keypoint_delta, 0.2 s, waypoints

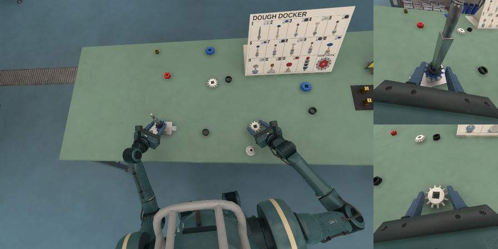R 193 1049 318, -41 61 68, 86 1 51, 57. L -268 990 319, 34 55 76, 91 2 -42, 48. Base. Camera 1074, -12 94 31, 99 13 0

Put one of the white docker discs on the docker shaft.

R470470500509500505491500495 L469481470502498500502498500 B500500500
